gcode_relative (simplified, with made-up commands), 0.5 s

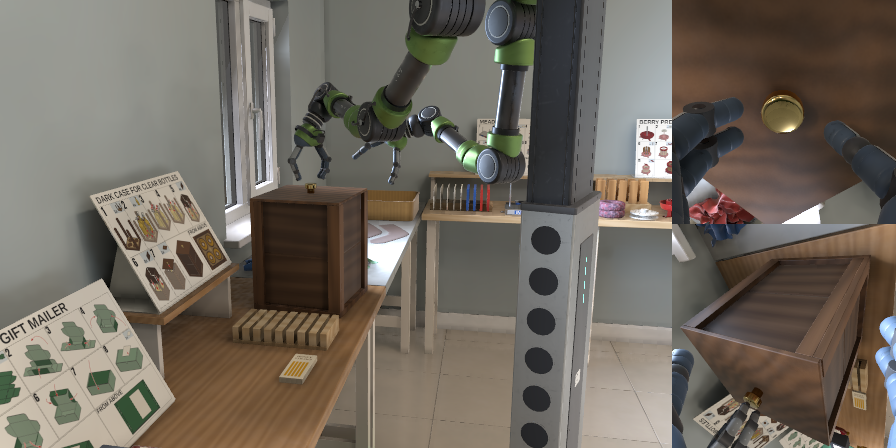R 555 -305 1155, 43 38 -82, -86 -10 -50, 126, tips 0 -75 145, 12 74 146, -12 74 146. L 641 -66 1155, -1 -1 -100, 52 86 -1, 57, tips 0 37 145, 12 -36 146, -12 -36 147. Base. Camera -472 1472 1414, 54 -81 -21, -83 -55 -1

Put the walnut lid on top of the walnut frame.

T2 G91 G1 X-50.6 Y0.4 Z14.9 A0.7 B-10.4 C0.0 S56.7
